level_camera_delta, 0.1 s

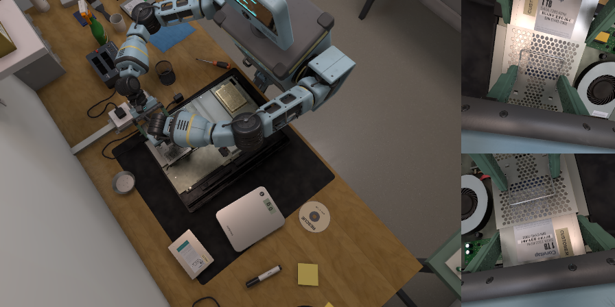R -341 1164 514, 39 77 -50, -79 1 -61, 110. L -295 1138 450, -13 98 16, 79 0 61, 62. Base. Camera 1237, -2 95 32, 100 3 0

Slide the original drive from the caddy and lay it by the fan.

R500500499500499500460 L500505499500500500490 B500500500
